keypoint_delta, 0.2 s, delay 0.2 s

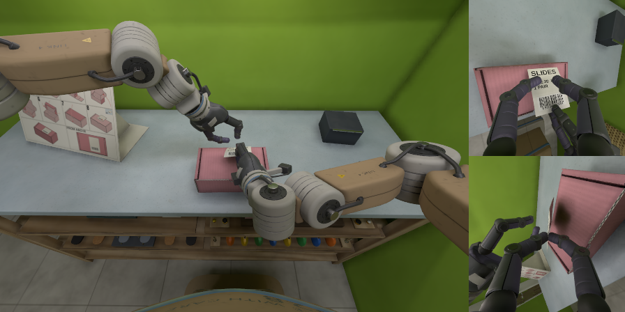R 11 388 324, -21 47 86, 10 88 -46, 0, tips 0 -4 145, 0 8 145. L -9 383 389, 46 85 27, 88 -48 0, 17, tips 0 17 146, 0 -17 147. Base. Head 0 50. Camera 532, 0 77 64, 100 0 0

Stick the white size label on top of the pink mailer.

R499510500501506497501505496t500508496i500488495 L526517489496502500504498500t500500500i500500500 B500500500
